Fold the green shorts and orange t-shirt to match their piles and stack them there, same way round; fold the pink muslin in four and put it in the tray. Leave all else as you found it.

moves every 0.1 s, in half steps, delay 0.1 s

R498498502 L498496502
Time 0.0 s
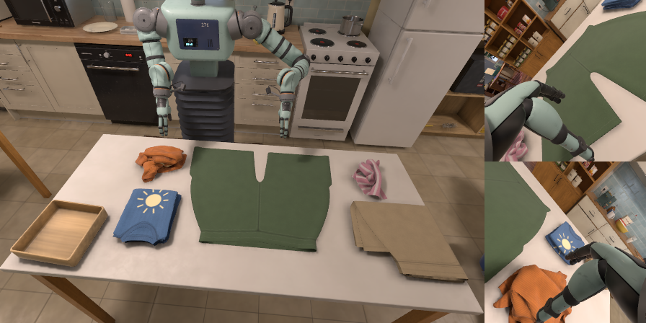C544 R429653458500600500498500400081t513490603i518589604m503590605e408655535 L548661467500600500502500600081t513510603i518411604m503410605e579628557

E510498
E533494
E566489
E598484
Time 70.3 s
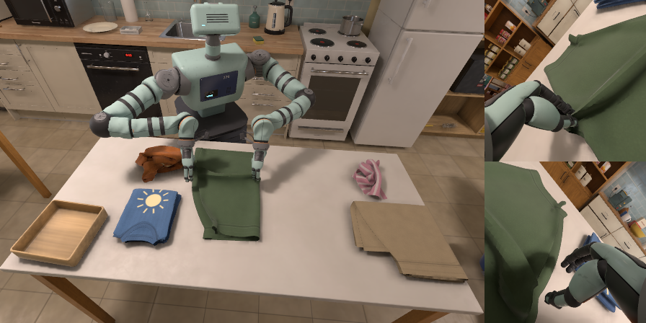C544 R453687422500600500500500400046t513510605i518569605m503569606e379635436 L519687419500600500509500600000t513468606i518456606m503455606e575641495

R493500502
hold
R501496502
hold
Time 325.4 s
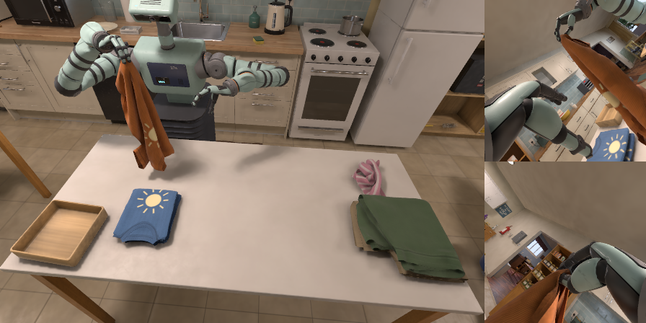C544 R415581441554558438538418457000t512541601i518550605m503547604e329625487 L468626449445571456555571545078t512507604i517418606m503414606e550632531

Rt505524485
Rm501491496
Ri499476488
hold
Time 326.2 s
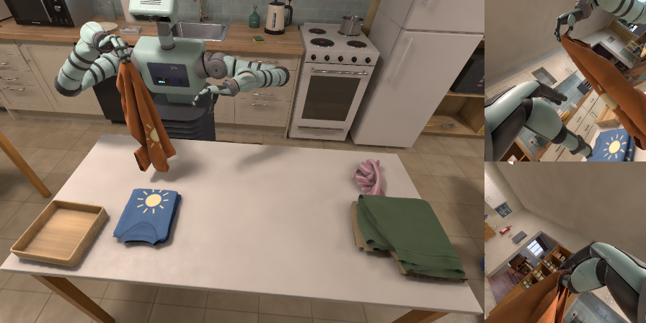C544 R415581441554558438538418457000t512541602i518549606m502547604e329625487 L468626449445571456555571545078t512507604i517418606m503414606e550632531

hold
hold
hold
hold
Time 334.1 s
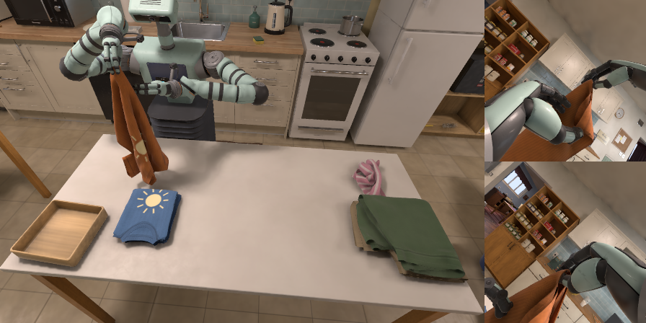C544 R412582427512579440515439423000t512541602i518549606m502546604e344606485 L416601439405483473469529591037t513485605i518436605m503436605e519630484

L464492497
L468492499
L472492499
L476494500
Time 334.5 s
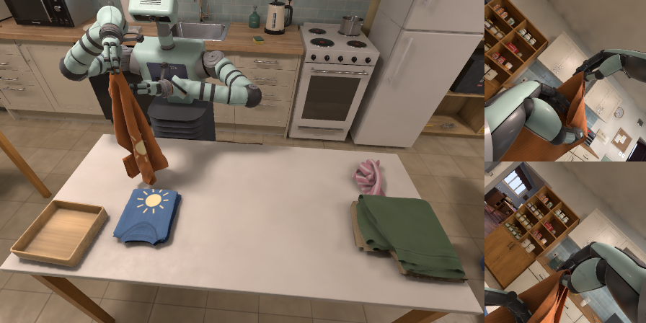C544 R412582427512579440515439423000t512541602i518549606m502546604e344606485 L409600438405483473469529591037t513486604i518435605m503436605e512630480

L482496504
hold
L498496502
hold
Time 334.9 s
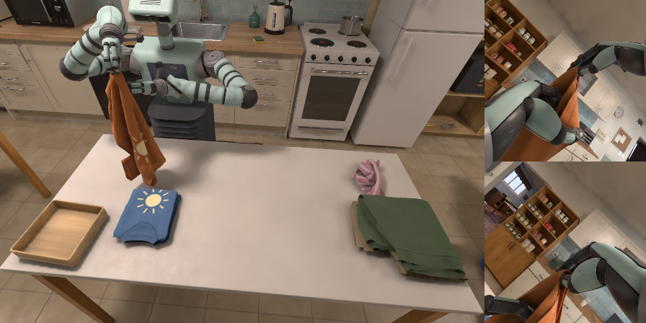C544 R412582427512579440515439423000t512541602i518549606m502546604e344606485 L406600438405483473469529591037t513486604i518435605m503436605e510630478

hold
hold
hold
hold
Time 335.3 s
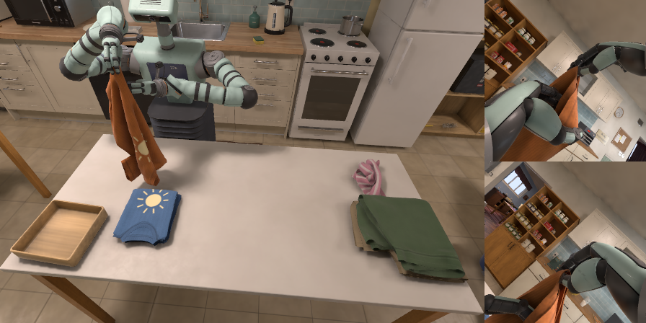C544 R412582427512579440515439423000t512541602i518549606m502547604e344606485 L406600438405483473469529591037t513486604i518435605m503436605e510630478

hold
hold
hold
hold
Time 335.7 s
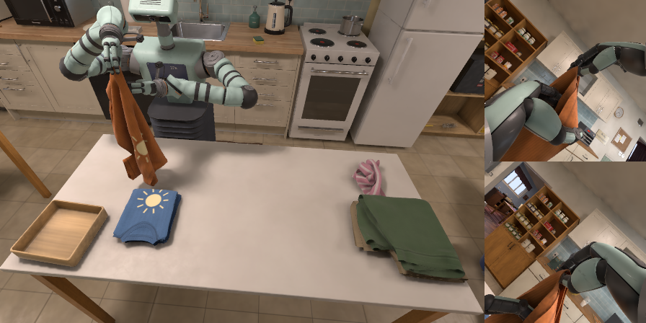C544 R412582427512579440515439423000t512541602i518549606m502547604e344606485 L406600438405483473469529591037t513486604i518435605m503436605e510630478

hold
hold
hold
hold
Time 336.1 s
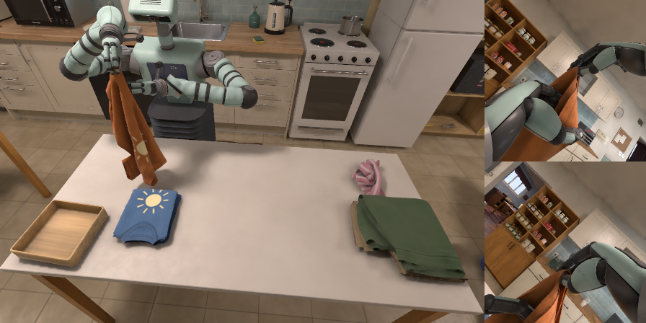C544 R412582427512579440515439423000t512541602i518549606m502547604e344606485 L406600438405483473469529591037t513486604i518435605m503436605e510630478

hold
hold
hold
hold
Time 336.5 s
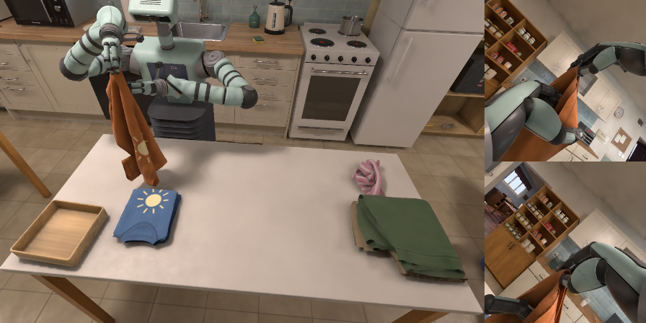C544 R412582427512579440515439423000t512541602i518549606m502547604e344606485 L406600438405483473469529591037t513486604i518435605m503436605e510630478

hold
hold
hold
hold
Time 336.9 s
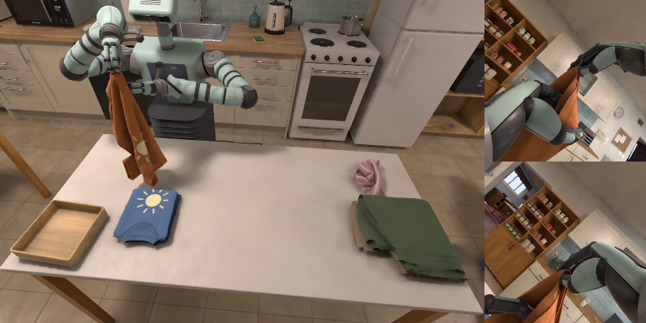C544 R412582427512579440515439423000t512541602i518549606m502547604e344606485 L406600438405483473469529591037t513486604i518435605m503436605e510630478

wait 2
Lt500498500i500502500m500502500
Lt500493500i500504500
Lt500497500i500503500
L500496500t500495500i500503500m500502500
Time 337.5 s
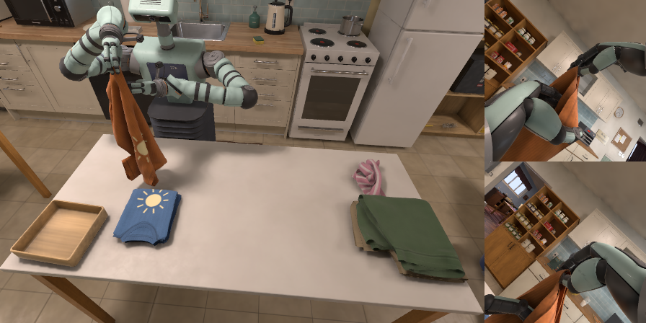C544 R412582427512579440515439423000t512541602i518549606m502547604e344606485 L406600438405483473469529591032t513482604i518438605m503437605e510630478

Lt501485496i499511498m500506499
Lt500498500i500502500m500501500
Lt500502500
Lt500505502i500498501m500499501
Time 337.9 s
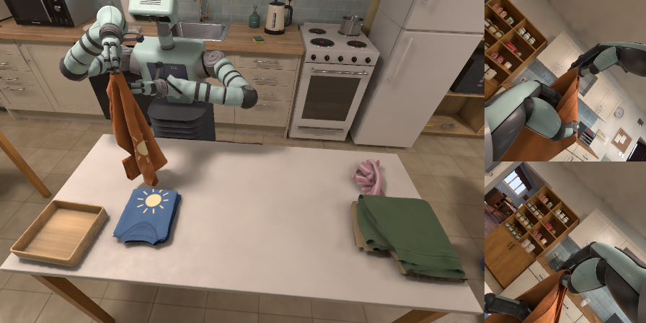C544 R412582427512579440515439423000t512541602i518549606m502547604e344606485 L406600438405483473469529591020t513475603i517444605m503440605e510630479

Lt501493499i500506499m500503500
L498496502t502482495i500513497m500507499
Lt500501500i501500500m500501500
Lt499505501i500497501m500500501
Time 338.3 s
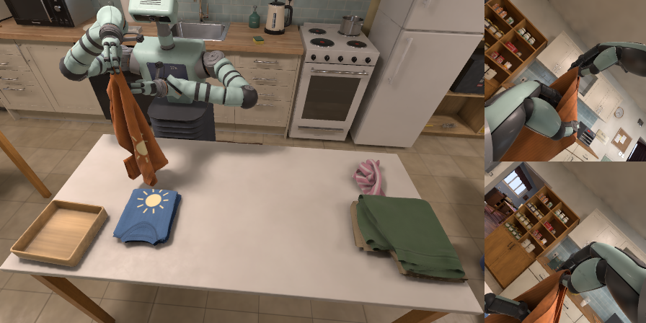C544 R412582427512579440515439423000t512541602i518549606m502547604e344606485 L406599438405483473469529591008t514468602i518450604m503444605e510630478

L500496502t499502501i500499501m500501500
Lt500491498i499507499m500504499
Lt500503501i500499500m500502500
Lt500504502i500499501m500502501
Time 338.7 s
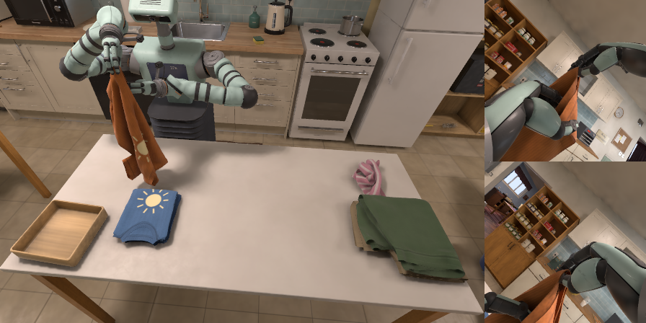C544 R412582427512579440515439423000t512541602i518549606m502547604e344606485 L406599437405483473469529591008t513469603i517450604m503445605e510630479

Lt500500501i500501500m500501500
L498498502t501488496i500509497m500504498
Lt501482494i499512496m500506498
Lt501490497i500506498m500503499
